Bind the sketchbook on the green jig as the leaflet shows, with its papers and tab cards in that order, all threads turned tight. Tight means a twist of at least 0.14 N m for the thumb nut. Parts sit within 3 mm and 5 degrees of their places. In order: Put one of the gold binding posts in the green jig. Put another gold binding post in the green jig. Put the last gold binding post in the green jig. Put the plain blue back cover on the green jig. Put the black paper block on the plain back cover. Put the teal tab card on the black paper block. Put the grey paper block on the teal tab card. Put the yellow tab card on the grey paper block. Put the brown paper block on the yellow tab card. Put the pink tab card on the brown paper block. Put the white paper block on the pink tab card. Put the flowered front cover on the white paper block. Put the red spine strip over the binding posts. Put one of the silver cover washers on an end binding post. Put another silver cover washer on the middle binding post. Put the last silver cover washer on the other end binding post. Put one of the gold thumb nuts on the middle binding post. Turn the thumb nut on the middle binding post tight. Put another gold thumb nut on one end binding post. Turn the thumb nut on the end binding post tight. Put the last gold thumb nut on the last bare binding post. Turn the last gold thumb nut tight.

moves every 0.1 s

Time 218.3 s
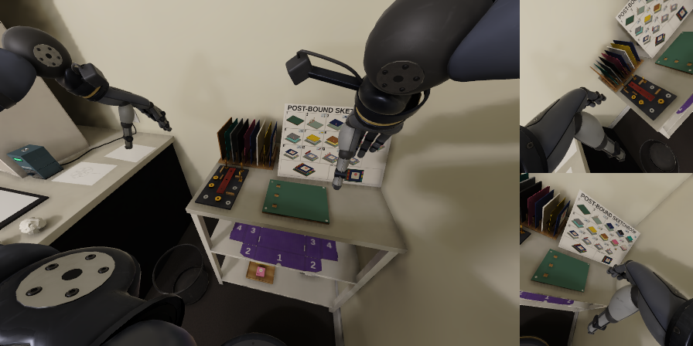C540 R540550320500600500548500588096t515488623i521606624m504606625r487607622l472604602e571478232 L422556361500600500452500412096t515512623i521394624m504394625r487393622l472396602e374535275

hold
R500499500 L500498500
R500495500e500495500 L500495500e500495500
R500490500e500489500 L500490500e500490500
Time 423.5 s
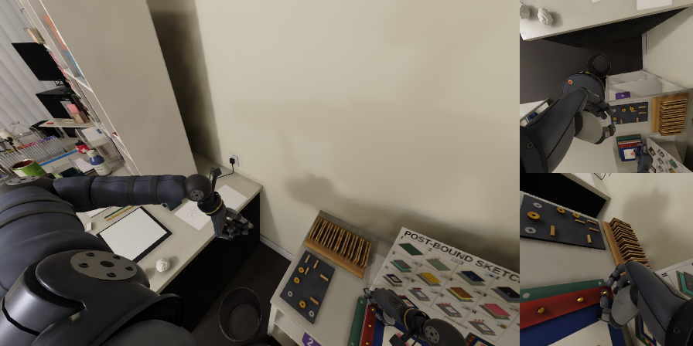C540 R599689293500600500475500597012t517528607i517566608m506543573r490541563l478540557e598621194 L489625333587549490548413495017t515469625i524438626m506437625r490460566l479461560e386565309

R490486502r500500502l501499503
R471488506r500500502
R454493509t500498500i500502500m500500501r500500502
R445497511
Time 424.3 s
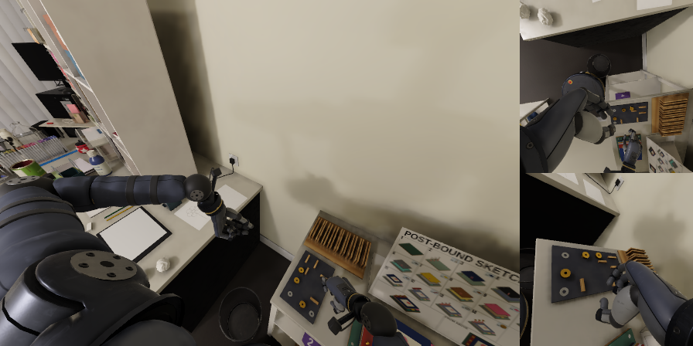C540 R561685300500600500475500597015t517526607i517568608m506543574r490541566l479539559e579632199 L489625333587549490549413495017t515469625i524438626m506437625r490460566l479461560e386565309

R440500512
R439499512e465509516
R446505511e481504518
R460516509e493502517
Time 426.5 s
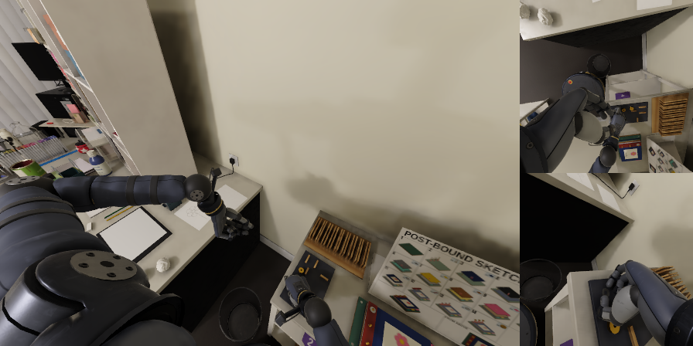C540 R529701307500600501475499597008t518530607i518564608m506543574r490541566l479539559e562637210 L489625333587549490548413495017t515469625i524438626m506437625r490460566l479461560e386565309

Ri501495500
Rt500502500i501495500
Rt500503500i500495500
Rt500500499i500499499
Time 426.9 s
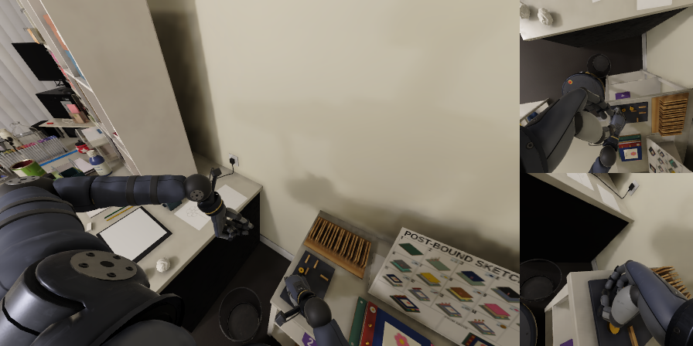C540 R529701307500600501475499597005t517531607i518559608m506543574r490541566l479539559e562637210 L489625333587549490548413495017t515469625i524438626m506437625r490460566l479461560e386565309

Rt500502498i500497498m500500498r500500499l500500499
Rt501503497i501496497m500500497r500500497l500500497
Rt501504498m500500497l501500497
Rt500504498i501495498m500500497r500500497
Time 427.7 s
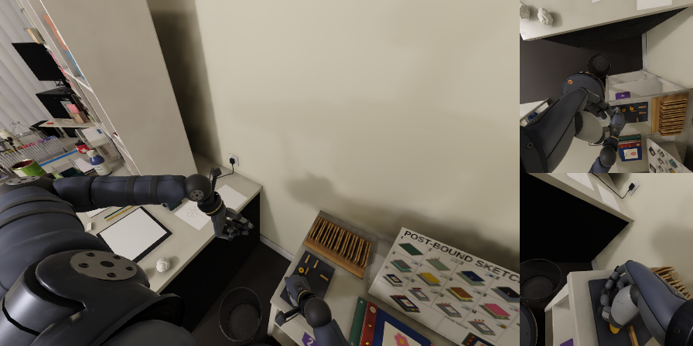C540 R529701307500600501475499597005t518532607i518560608m506543568r490540560l479540554e562637210 L489625333587549490548413495017t515469625i524438626m506437625r490460566l479461560e386565309

R500489500
R501480500t500503498m500501498l500501499
R501472499t499501498i500496498m500501499r500501500
R507471496m500500501r500500501l500500501
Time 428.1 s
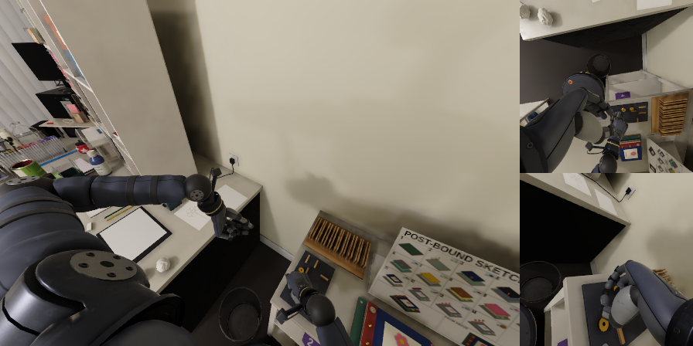C540 R530691307500600501475499597005t518532607i518560608m506544565r490542558l478541553e564637208 L489625333587549490548413495017t515469625i524438626m506437625r490460566l479461560e386565309

R519475492
R534484487t500502499m500500502r500500501
R549494481
R558500477
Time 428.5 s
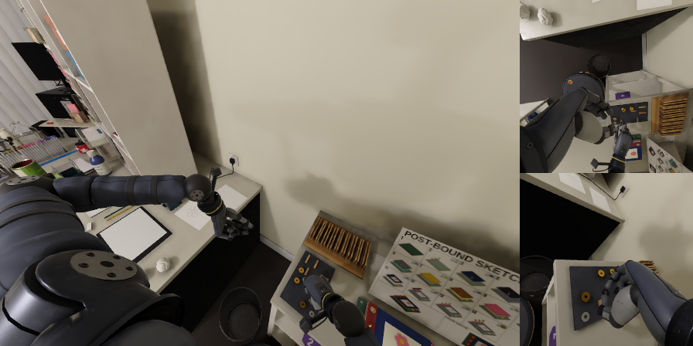C540 R547685300500600501475499597005t518532607i518560608m506544567r490542560l478540554e575634202 L489625333587549490548413495017t515469625i524438626m506437625r490460566l479461560e386565309

R562501476
R562501476
R561501476
R559501477
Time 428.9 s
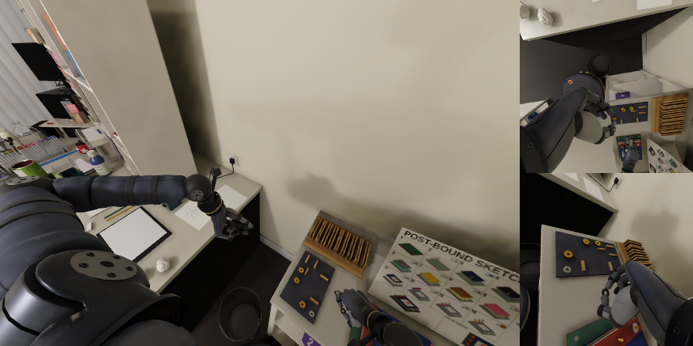C540 R574685289500600501475499597005t518532607i518560608m506544567r490542560l478540554e594623191 L489625333587549490548413495017t515469625i524438626m506437625r490460566l479461560e386565309

R556501478
R545500483
R530500489
R516500494
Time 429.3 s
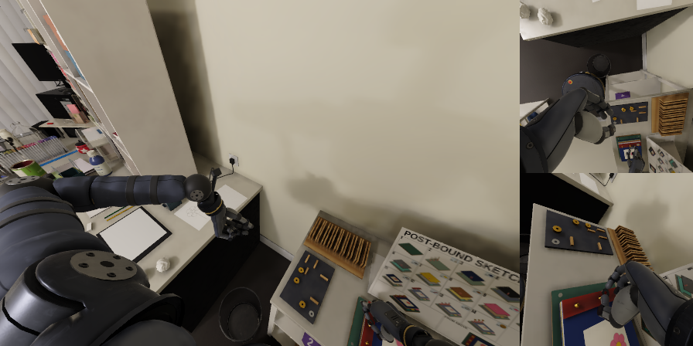C540 R591686283500600501475499597005t518532607i518560608m506544567r490542560l478540554e605613185 L489625333587549490549413495017t515469625i524438626m506437625r490460566l479461560e386565310

R505501497
hold
R499500500
hold
R500502500
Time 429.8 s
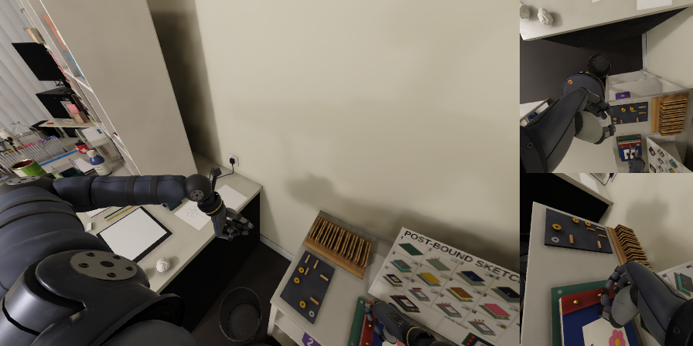C540 R592686282500600501475499597005t518532607i518560608m506544567r490542560l478540554e607612185 L489625333587549490548413495017t515469625i524438626m506437625r490460566l479461560e386565309

R500505499
R499507499
R499508499
R500508499
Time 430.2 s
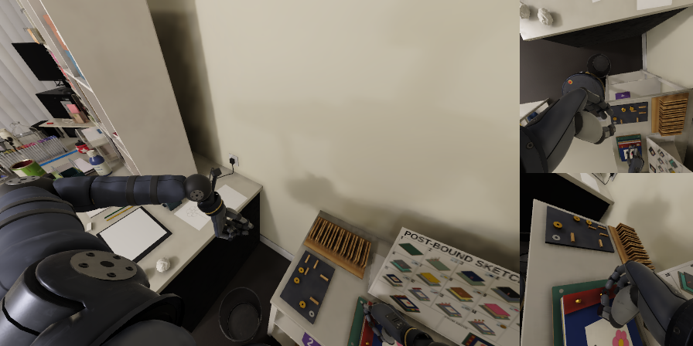C540 R592688282500600501475499597005t518532607i518560608m506544567r490542560l478540554e606613185 L489625333587549490548413495017t515469625i524438626m506437625r490460566l479461560e386565309

R500507500
R500505500
hold
hold
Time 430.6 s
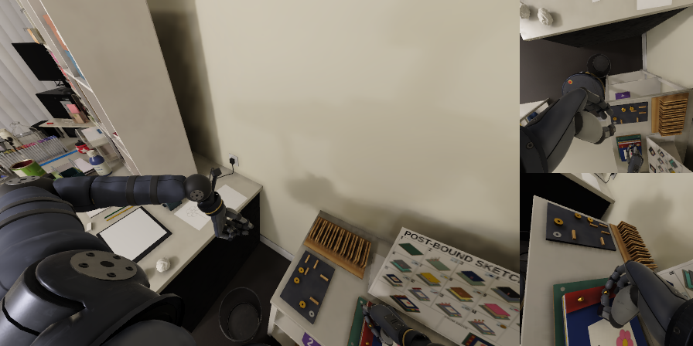C540 R592691282500600501475499597005t518532607i518560608m506544567r490542560l478540554e605613185 L489625333587549490548413495017t515469625i524438626m506437625r490460566l479461560e386565309

hold
Rt499501499i500498499
Rt499500500i500499500
Rt500498500i500502500
Rt501496501i500503500
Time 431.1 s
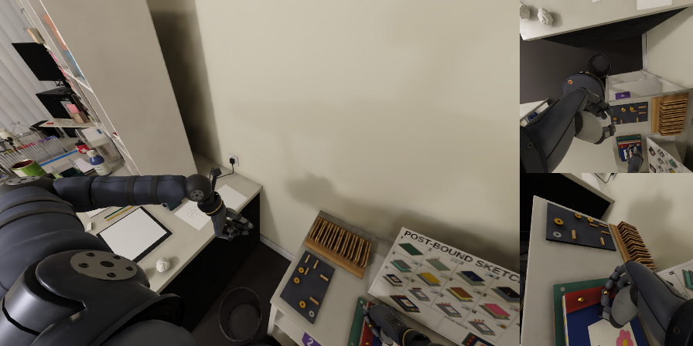C540 R592691282500600501475499597006t517531607i518560608m506544567r490542560l478540554e605613185 L489625333587549490548413495017t515469625i524438626m506437625r490460566l479461560e386565309

Rt500495500i499507500m500500501r500500501l500500501
Rt500498500i499505500m500499503r500499503l500500502
Rm500499505r500499505l500500503
Rm500500505
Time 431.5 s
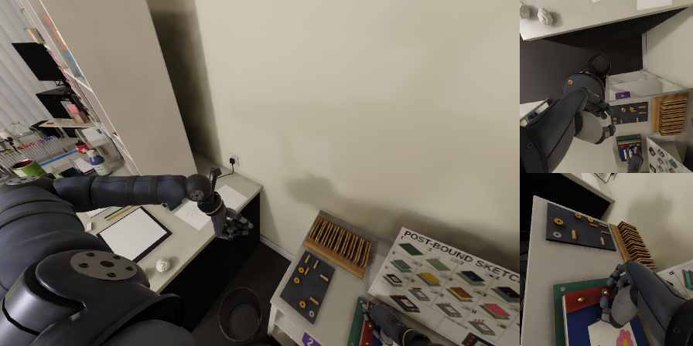C540 R592691282500600501475499597012t517528607i517566608m506543571r490541563l478540556e605613185 L489625333587549490548413495017t515469625i524438626m506437625r490460566l479461560e386565309

R500496500
R500489500i500500499r500500502l500500502
R489486502500501500500m500500501
R470489506499502500500
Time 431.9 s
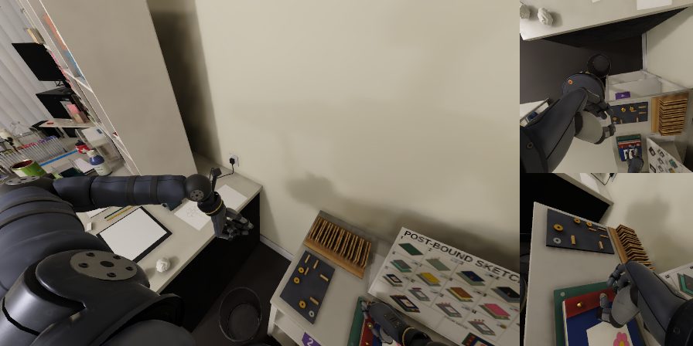C540 R588686283500600500476500597012t517528607i517566608m506544574r490541566l478540558e605613184 L489625333587549490549413495017t515469625i524438626m506437625r490460566l479461560e386565309

R453493510499504500500t500498499i500502500l501499501
R443496513500506500500l501499501
R438499514500507500500
R438500514500507500500
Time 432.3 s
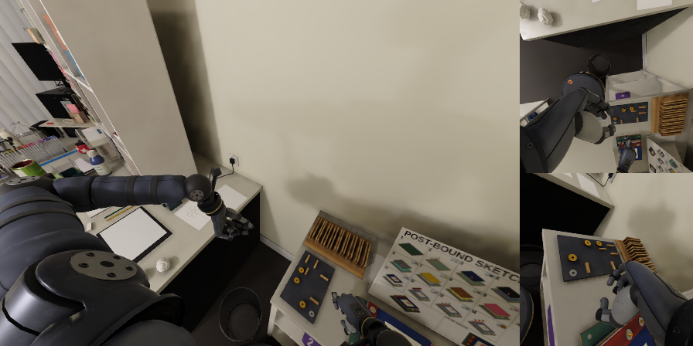C540 R563685288500600500484500599015t518526606i517568608m506544574r490540566l479539559e589625187 L489625333587549490548413495017t515469625i524438626m506437625r490460566l479461560e386565309

R445505512500506500500
R458515509500505500500
R473521505500503500500
R489520502500502500500
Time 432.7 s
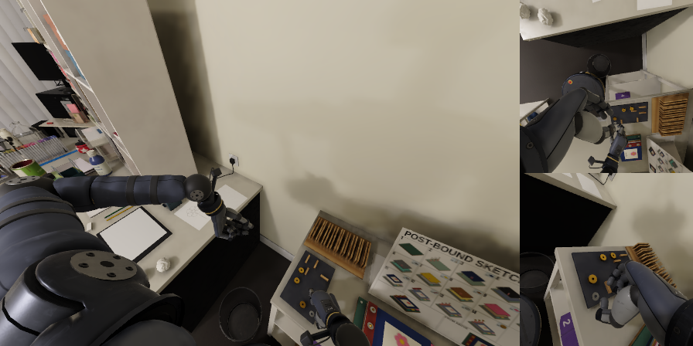C540 R547692292499600500491500600015t518526606i517568608m506544574r490540566l479539559e571633191 L489625333587549490548413495017t515469625i524438626m506437625r490460566l479461560e386565309

R498514500
R501507500
hold
hold
hold
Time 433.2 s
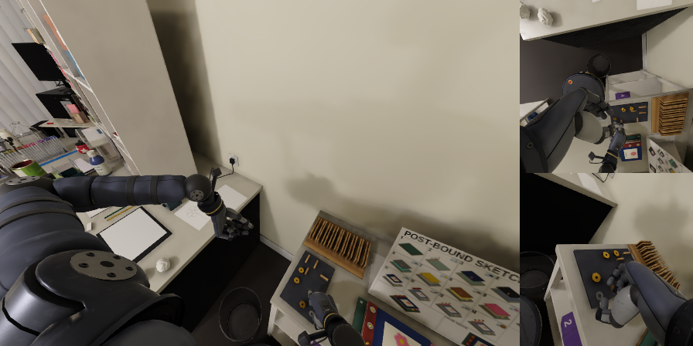C540 R547694292499600500492500600015t518526606i517568608m506544574r490540566l479539559e569634191 L489625333587549490548413495017t515469625i524438626m506437625r490460566l479461560e386565309

R501506499500500499500
R501513498
R500515498
R500512499501500500500
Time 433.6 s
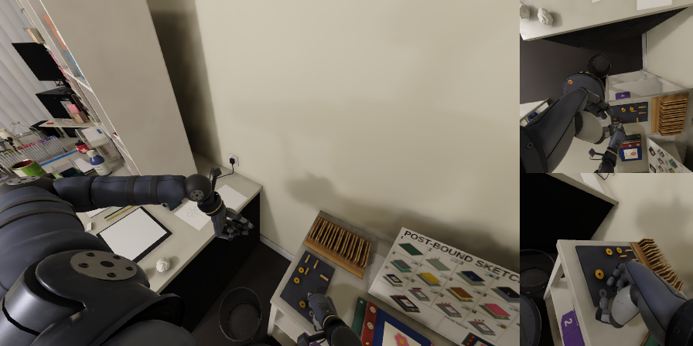C540 R547699291500600499492501600015t518526606i517568608m506544574r490540566l479539559e568634191 L489625333587549490548413495017t515469625i524438626m506437625r490460566l479461560e386565309

R500507500
R500503500
hold
Rt500504500i500496500
hold
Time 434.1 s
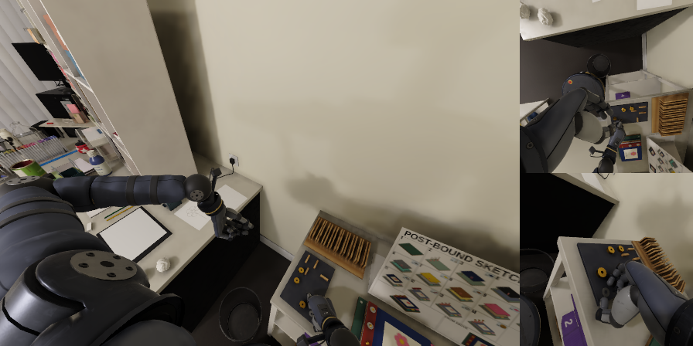C540 R547701291500600500492500600014t518527606i517567607m506544574r490540566l479539559e568634191 L489625333587549490548413495017t515469625i524438626m506437625r490460566l479461560e386565309

Rt500504500i500495500
Rt500503500i501495500
Ri501495500
Rt500502500i501495500
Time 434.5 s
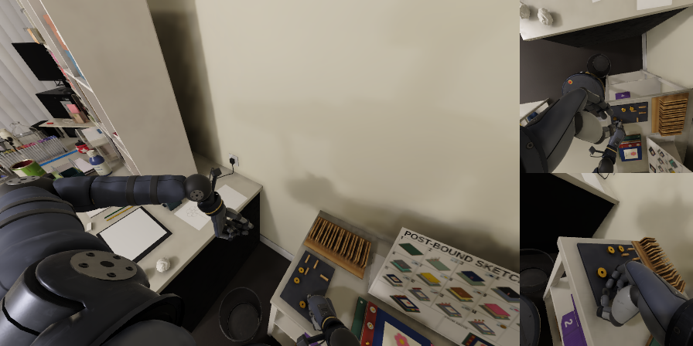C540 R547701291500600500492500600006t518531606i518561608m506544574r490540566l479539559e568634191 L489625333587549490548413495017t515469625i524438626m506437625r490460566l479461560e386565309

Rt500502500i500495500
Rt500499500i500499500
Rt500501499i500498499m500500499r500500499l500500499
Rt501503498i501497498m500500497r500500497l500500497
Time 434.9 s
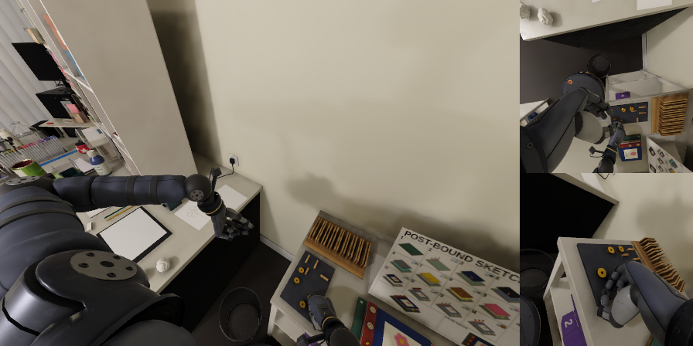C540 R547701291500600500492500600005t517531606i518559608m507544574r490540566l479539559e568634191 L489625333587549490548413495017t515469625i524438626m506437625r490460566l479461560e386565309

Rt501504498i501496498l501500497
Rt500504498m500500497r500500497
Rm500500497r500500497l501501498
Rm500500497l500500498
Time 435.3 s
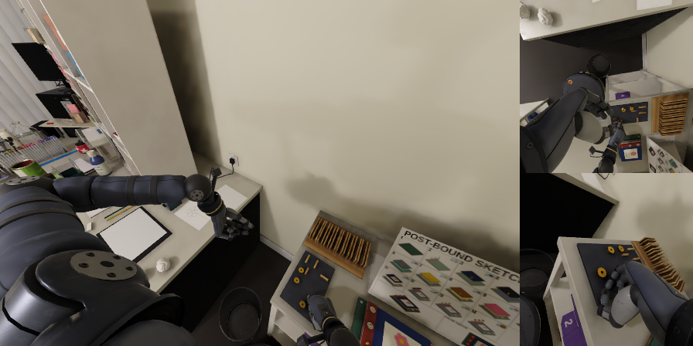C540 R547701291500600500492500600005t518532606i519560608m507544570r490540562l479539556e568634191 L489625333587549490548413495017t515469625i524438626m506437625r490460566l479461560e386565309

Rm500500497r500500497l500500498
R500499500m500500497r500500497l500500498
R500494500
R500487500m500501497r500501498l500501498
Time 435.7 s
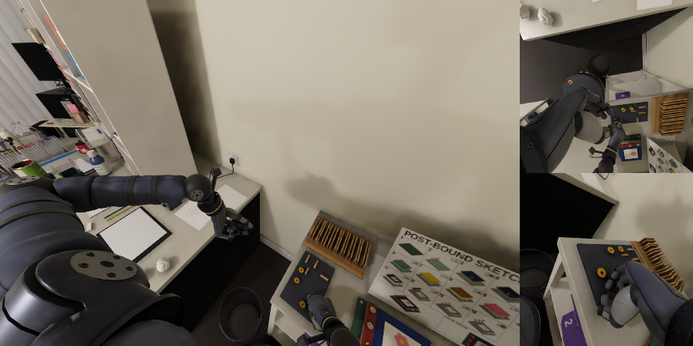C540 R547699291500600500492500600005t518532606i519560608m507544566r490540559l479540553e568634191 L489625333587549490548413495017t515469625i524438626m506437625r490460566l479461560e386565309

R500479500
R502473500
R507473496r499501499l500501500
R515476492
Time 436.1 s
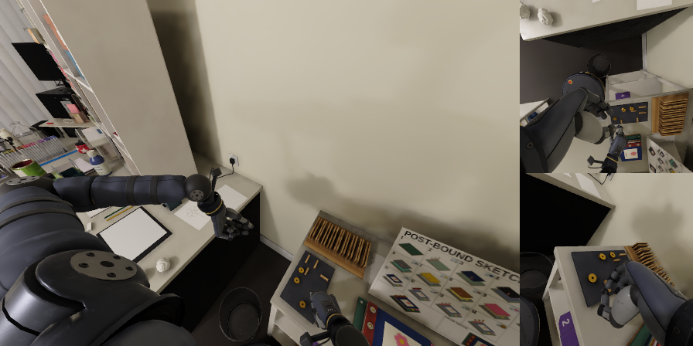C540 R549689290500600500492500600005t518532606i519560608m507545564r490541558l478541552e571633189 L489625333587549490548413495017t515469625i524438626m506437625r490460566l479461560e386565309

R528485485
R541494478
R549499474
R551500473
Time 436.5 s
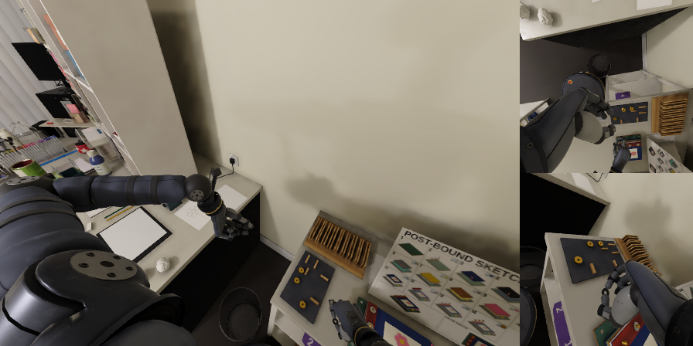C540 R565685282500600500492500600005t518532606i519560608m507545564r490542557l478541552e584626180 L489625333587549490548413495017t515469625i524438626m506437625r490460566l479461560e386565309

R547501475
R541501478
R529501485
R518501491
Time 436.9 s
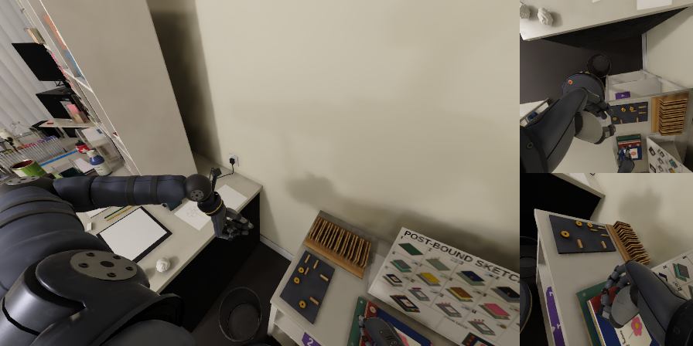C540 R582685273500600500492500600005t517532606i519560608m507545564r490542557l478541552e597614173 L489625333587549490548413495017t515469625i524438626m506437625r490460566l479461560e386565309

R508500495
hold
hold
hold
hold
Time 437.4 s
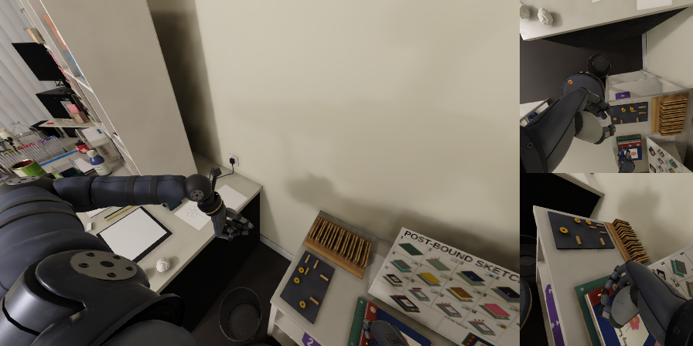C540 R584685271500600500492500600005t517532606i519560608m507545564r490542557l478541552e598613172 L489625333587549490548413495017t515469625i524438626m506437625r490460566l479461560e386565309

R500503501
R500505501
R501507500
R501508500
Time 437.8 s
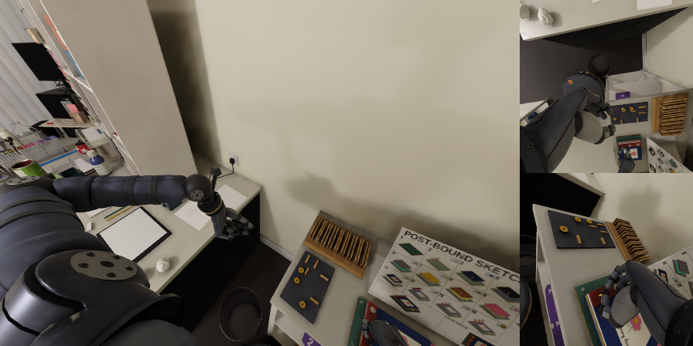C540 R584687272500600500492500600005t517532606i519560608m507545564r490542557l478541552e598613173 L489625333587549490548413495017t515469625i524438626m506437625r490460566l479461560e386565309

R500508500
R500507500
R500506500
R500506499
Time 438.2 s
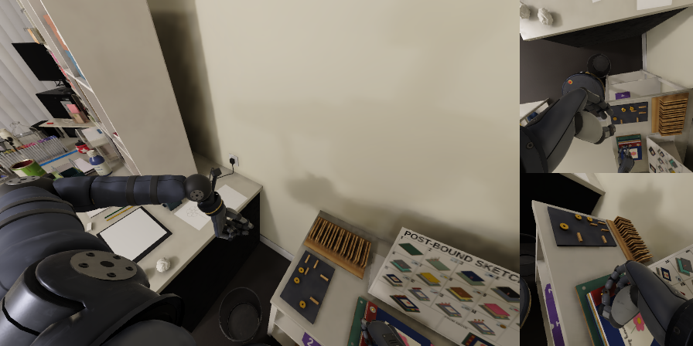C540 R585689272500600501492499600004t517534604i519560608m507545564r490542557l478541552e597614174 L489625333587549490548413494017t515469625i524438626m506437625r490460566l479461560e386565310

Rt501501501i501494497r500501500
R500505500
hold
hold
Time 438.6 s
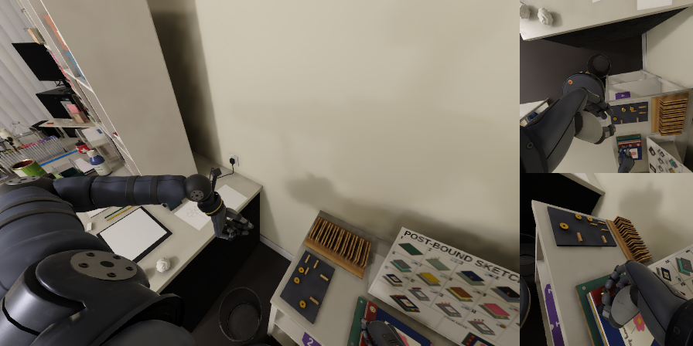C540 R585690272500600501492499600003t518534604i519560608m507545564r490542558l478541552e597614174 L489625333587549490548413494017t515469625i524438626m506437625r490460566l479461560e386565310

R500503499
R500501499
R500499500
R500496500
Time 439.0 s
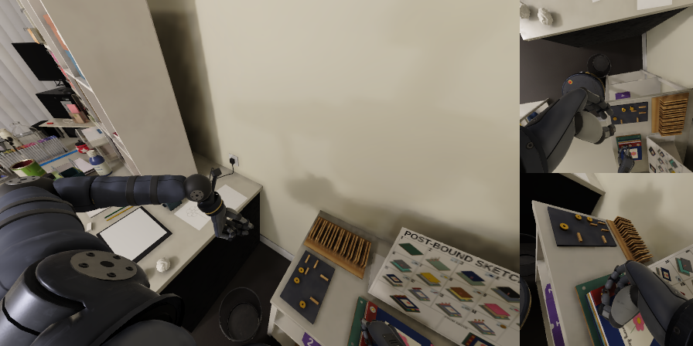C540 R585689272500600500492500600004t518533605i519560608m507545564r490543558l478541552e597614173 L489625333587549490548413495017t515469625i524438626m506437625r490460566l479461560e386565309

R500495499
R500495499
hold
R500499500
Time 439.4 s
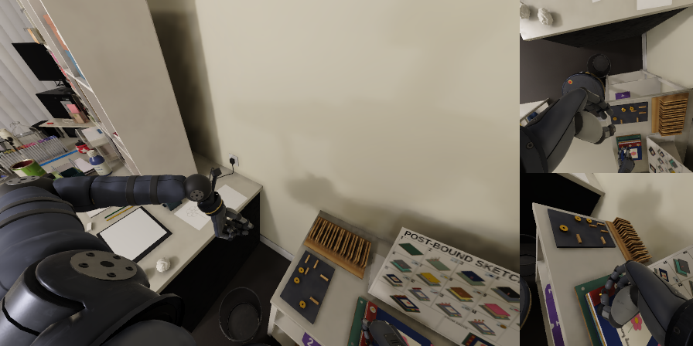C540 R585687272500600500492500600004t518533607i519559608m507545564r490543558l478541552e598614173 L489625333587549490548413495017t515469625i524438626m506437625r490460566l479461560e386565310

hold
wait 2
R501501500
R501502500
R501503500
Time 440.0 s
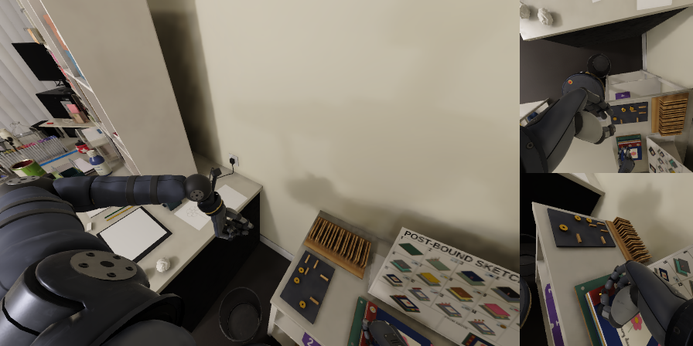C540 R585688272500600500492500600004t518533607i519559608m507545564r490543558l478541552e598614173 L489625333587549490548413495017t515469625i524438626m506437625r490460566l479461560e386565309

R500504500
R500505500
R500505500
R500504500
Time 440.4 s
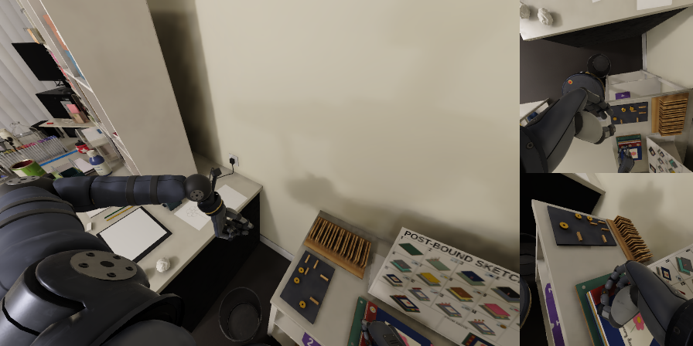C540 R585690272500600500492500600004t518533607i519559608m507545564r490543558l478541552e597614173 L489625333587549490548413495017t515469625i524438626m506437625r490460566l479461560e386565309

R500503500
R500503500
hold
hold
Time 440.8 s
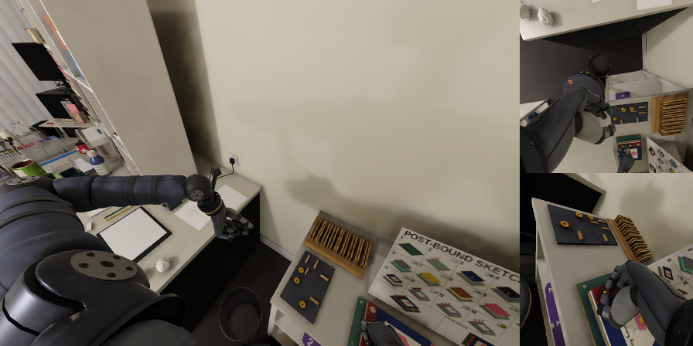C540 R585691272500600500492500600004t518533607i519559608m507545564r490543558l478541552e597615174 L489625333587549490548413495017t515469625i524438626m506437625r490460566l479461560e386565309

hold
Rt499501500i500497499
Rt500500499i500499500
Rt500498500i500502500
Rt500497500i500503500
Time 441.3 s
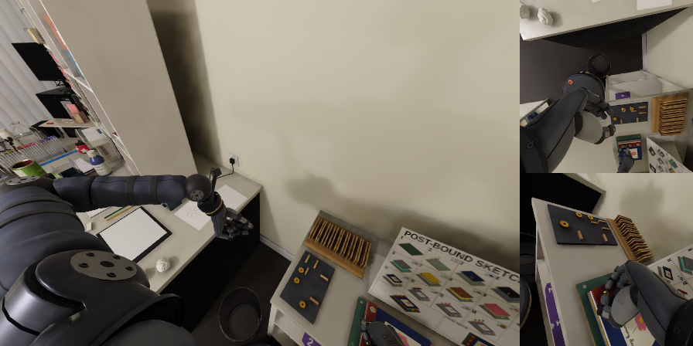C540 R585691272500600500492500600005t518532606i519559608m507545564r490543558l478541552e597615174 L489625333587549490548413495017t515469625i524438626m506437625r490460566l479461560e386565309

Rt500495502i500505500
Rt500497500i499506500m500499504r500499502l500500502
Rm500500506r500499504l500500503
Rt499500499m500500506r500500504l501498505
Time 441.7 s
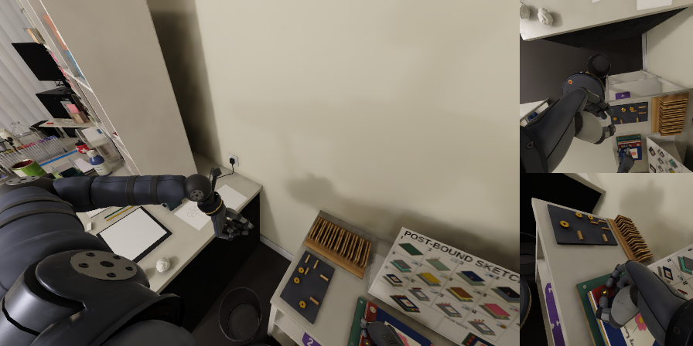C540 R585691272500600500492500600012t518528607i518565608m507544568r490542559l478541554e597615174 L489625333587549490548413495017t515469625i524438626m506437625r490460566l479461560e386565309

R500497500m500500506r500500504l500499503
R500492500r500500502
R500486500r500500502l500500502
R500478500m500500501r500500502
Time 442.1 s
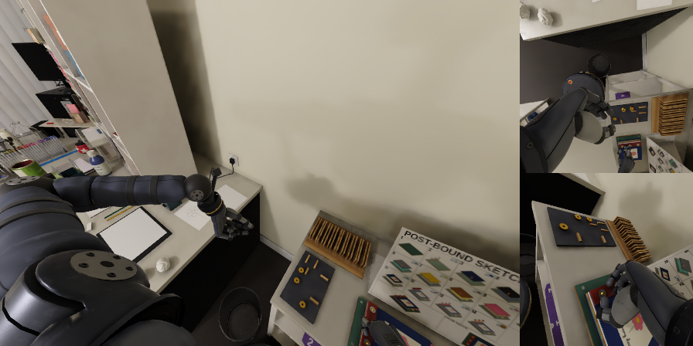C540 R585687272500600500492500600012t517528607i518566608m507544573r490542563l478540557e598613173 L489625333587549490548413495017t515469625i524438626m506437625r490460566l479461560e386565309

R500477500
R500482500r500499501
R500489499r500499501l501499501
hold
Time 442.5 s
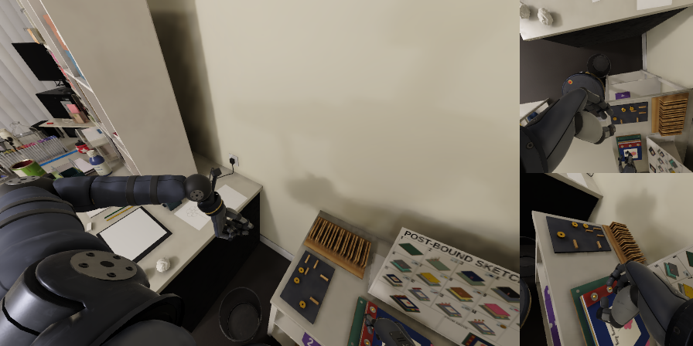C540 R585680272500600500492500600012t517528607i518566608m507544574r490541565l478540559e600611171 L489625333587549490548413495017t515469625i524438626m506437625r490460566l479461560e386565309

Rr500499501
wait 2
Rt500499501i499501502m500500501
Rt501493509i499509511m499500512
Rt501479517i500524517m498514535
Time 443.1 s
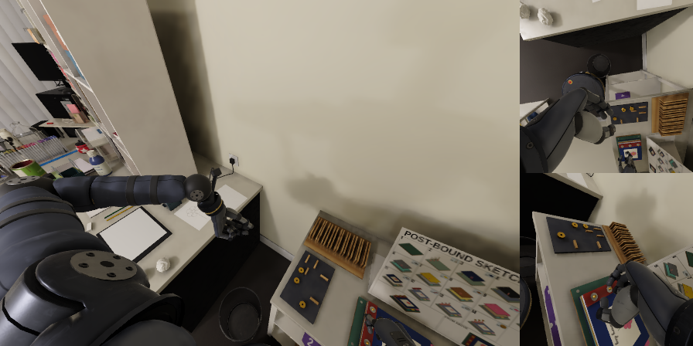C540 R585679272500600500492500600013t517527607i517567609m507544574r490540566l479539560e600610171 L489625333587549490548413495017t515469625i524438626m506437625r490460566l479461560e386565309

Rt501471516i503533513m499544547
Rt499470508i505526505m501558537
Rt498480501i506512501m501544517
Rt497490498i504506499m501525502
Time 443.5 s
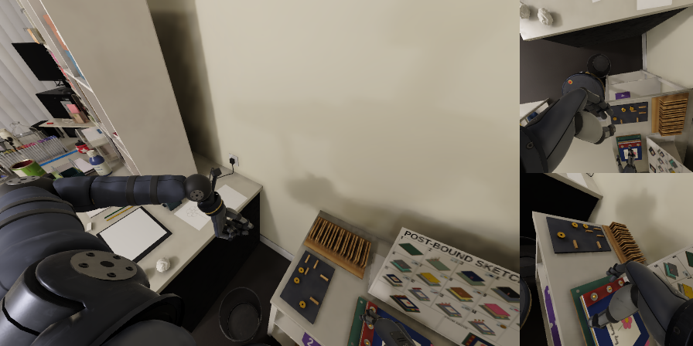C540 R585679272500600500492500600091t517493624i521602625m506596625r490540566l479539560e600610171 L489625333587549490548413495017t515469625i524438626m506437625r490460566l479461560e386565309

Rt498495499m500510500
Ri501503499
hold
hold
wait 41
